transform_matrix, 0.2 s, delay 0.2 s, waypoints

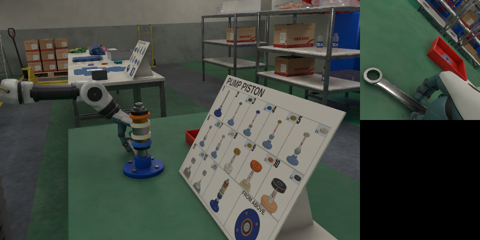R 593 -317 818, 2 -6 -100, 100 -9 2, 21, tips 15 30 124, 24 66 125, 6 64 125, -10 40 66, -21 39 59. Base. Camera 333 -1316 1209, 38 88 -29, 91 -40 -4
matrix: 0.087 0.996 0.018 0.593 0.994 -0.086 -0.062 -0.317 -0.060 0.023 -0.998 0.818; gripper: 0.021; thumb: 0.015 0.030 0.124; index: 0.024 0.066 0.125; middle: 0.006 0.064 0.125; ring: -0.010 0.040 0.066; little: -0.021 0.039 0.059
base: 0.000 0.000 0.000

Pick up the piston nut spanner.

gripper: 0.016; thumb: 0.015 0.029 0.124; index: 0.024 0.059 0.126; middle: 0.006 0.062 0.126
base: 0.000 -0.001 0.000
